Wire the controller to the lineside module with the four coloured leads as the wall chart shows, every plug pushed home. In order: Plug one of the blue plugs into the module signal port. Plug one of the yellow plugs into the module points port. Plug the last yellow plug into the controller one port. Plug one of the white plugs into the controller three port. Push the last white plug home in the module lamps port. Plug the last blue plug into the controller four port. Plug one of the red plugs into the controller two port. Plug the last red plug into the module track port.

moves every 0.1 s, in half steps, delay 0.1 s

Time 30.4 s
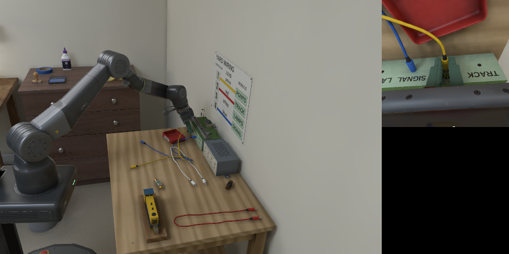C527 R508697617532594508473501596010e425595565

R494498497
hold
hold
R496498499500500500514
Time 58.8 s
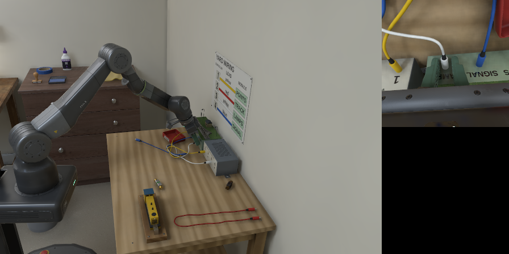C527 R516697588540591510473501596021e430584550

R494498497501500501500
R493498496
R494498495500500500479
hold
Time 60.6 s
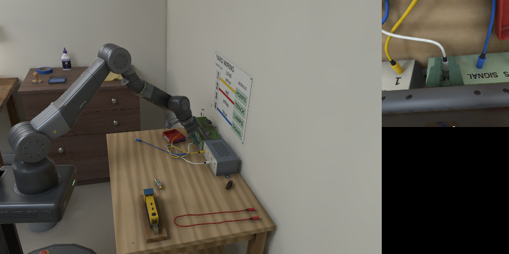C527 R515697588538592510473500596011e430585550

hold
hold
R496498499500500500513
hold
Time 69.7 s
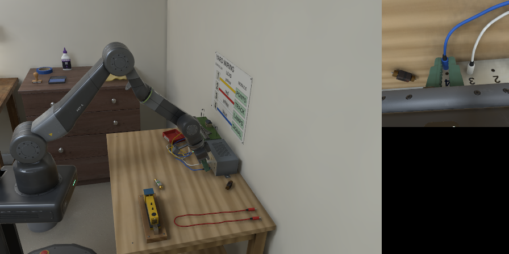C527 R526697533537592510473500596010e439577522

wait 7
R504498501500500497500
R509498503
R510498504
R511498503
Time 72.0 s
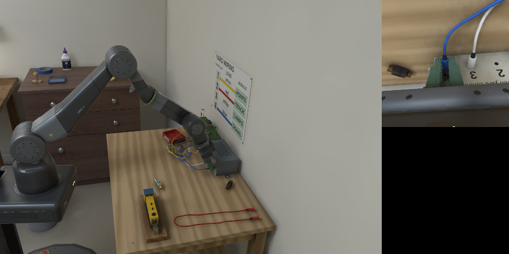C527 R531697535538592510474500596010e442580522

hold
hold
R496498499500500500514
hold
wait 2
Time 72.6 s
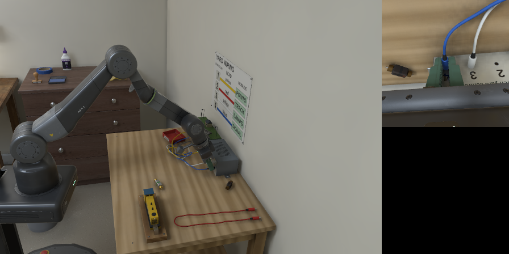C527 R531697535539592510474500596010e441579522

hold
R497498500
hold
hold
hold
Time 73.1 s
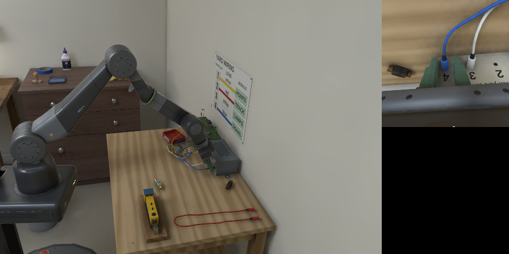C527 R530697535538592510474500596024e441579522

R493482493
R490464482
R499454458
R514454433500502500500
R529466417501504499500
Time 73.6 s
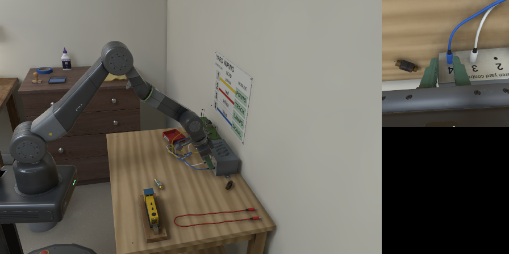C527 R529691530539592510474500596024e438575519

R540478408501504499500
R545492405500504497500
R548498405499506499500
R550502407499506499500
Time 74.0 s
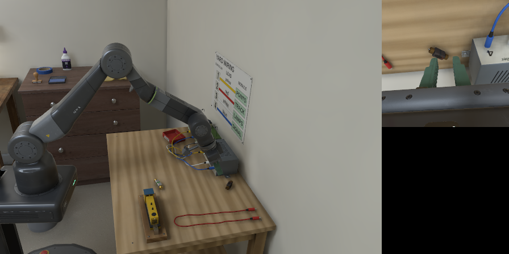C527 R538686511540591510476500597024e441575509

R551506408500504497500
R553510409501504499500
R554514411500506497500
R552520422500506497500
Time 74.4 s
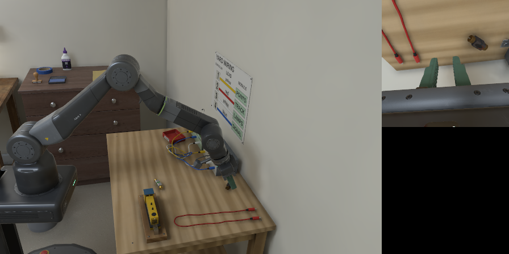C527 R548687494541591508479500598024e449583499

R545524438500504497500
R531524461
R521522481
R510512495
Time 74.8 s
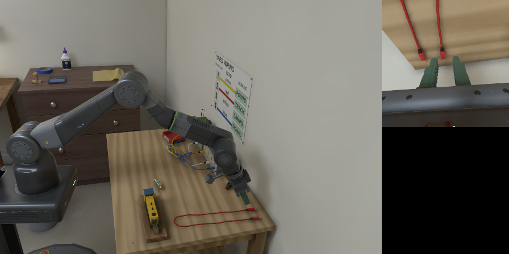C527 R559693478542590507483500598024e456594492

hold
hold
hold
hold
hold
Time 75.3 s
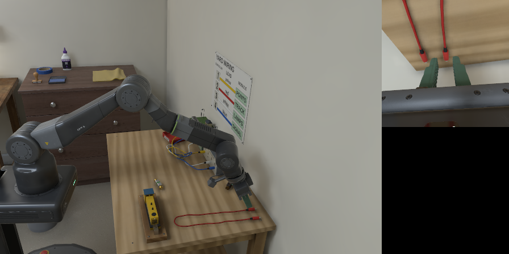C527 R561695477542590507483500599024e457596491

R499498501
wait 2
R501506501
R506514503
R510522504
R511524503
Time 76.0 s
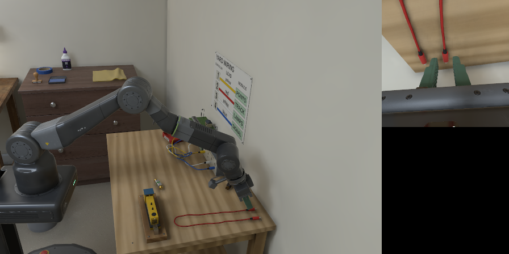C527 R562697477542590507483500599024e458598492

R509524503
R509518503
R506514503
R504510501
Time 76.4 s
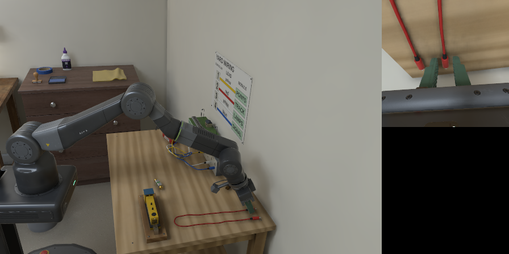C527 R564702478542590507483500599024e460603492

hold
hold
R499502501500502500476
hold
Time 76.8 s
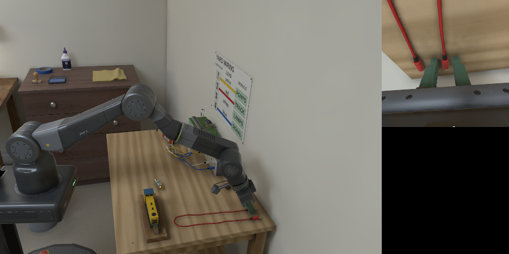C527 R565703478542590507483500598024e461604492

hold
hold
hold
hold
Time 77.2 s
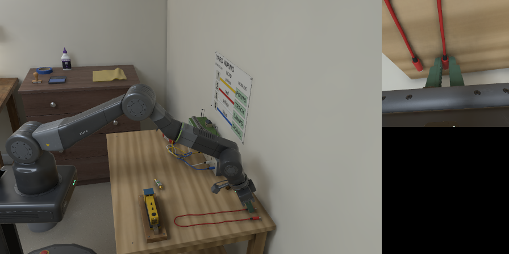C527 R565703478543590507484500599011e461604492

hold
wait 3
R499482499
R497462500
R489434506
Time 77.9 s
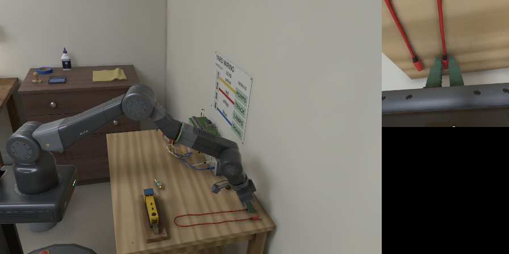C527 R565702478542590507484500599011e461603492

R478422515
R457434534500498500500
R436460553500496500500
R428482567500496500500
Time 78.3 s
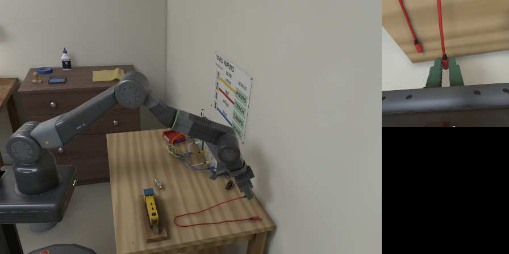C527 R560688482543590507483500599011e455591494

R429494576
R430500580499496501500
R432500581
R433500583501498501500
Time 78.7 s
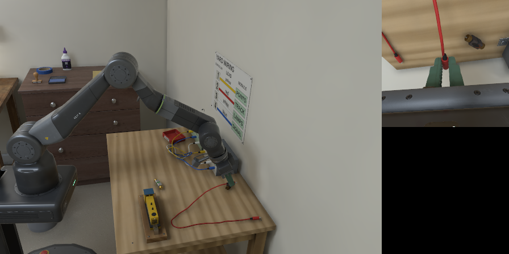C527 R545686497542590508480501598011e445579502

R434500584501498501500
R436500582500496500500
R437500584500496500500
R437500584
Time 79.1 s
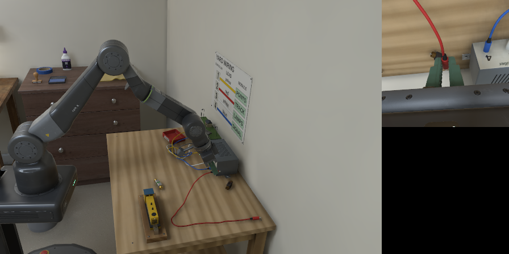C527 R531687515542590509479501598011e437572511

R437502584500498500500
R439500585500496500500
R444502588501496501500
R459508590501496501500
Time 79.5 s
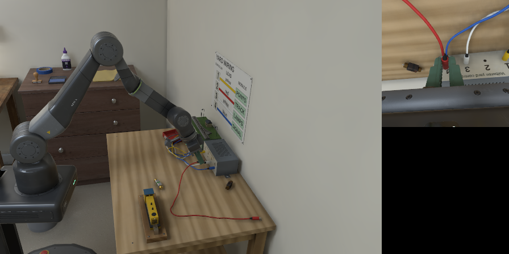C527 R519687531542590509477501597011e429567521

R478516587500496500500
R510530568500496500500
R534540543
R537538522
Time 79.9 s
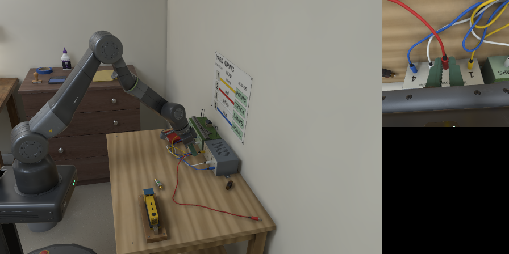C527 R513691552541591510474501597011e429570531

R527522509
R513508501
hold
hold
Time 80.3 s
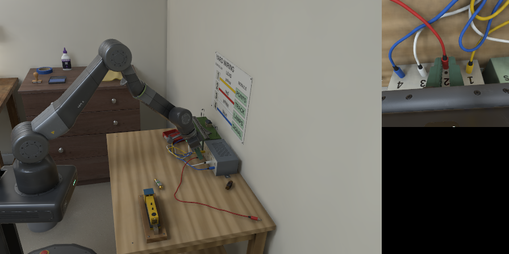C527 R520697555541591511473500596011e434577533

R499498499
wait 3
R498498496
hold
hold
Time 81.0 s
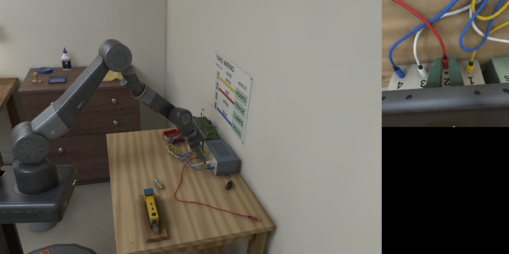C527 R520697555541591511473500596011e434577533

hold
R503496500
R509496503
R511498503
R510498501
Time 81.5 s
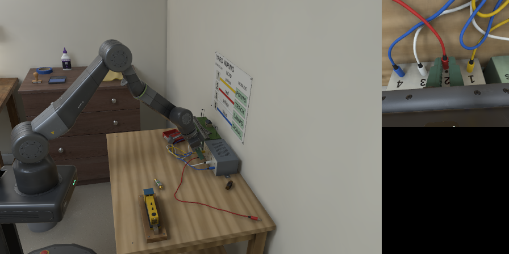C527 R521697555541591511473500596011e435577533

R510498501
R510498501
R513498501
R516498504
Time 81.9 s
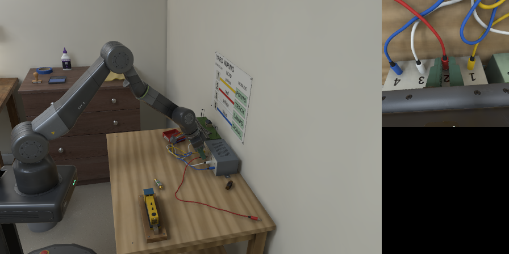C527 R523697556541591511473500596011e436579534

R517498502
R518498504
hold
hold
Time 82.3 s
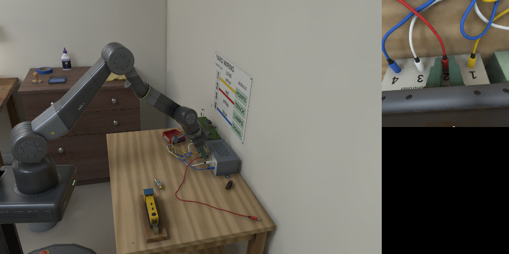C527 R525697556540591511473500596011e437580534

R503498500
R496498499
R494498500501500499500
R496498499
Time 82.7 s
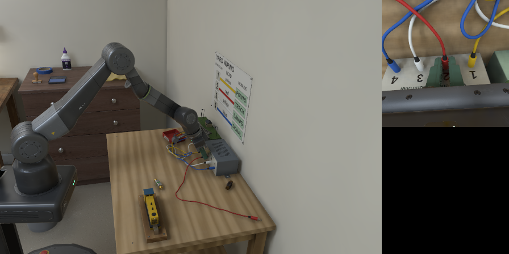C527 R525697556541591511473500596011e436580534

hold
hold
R496498499500500500513
hold
hold
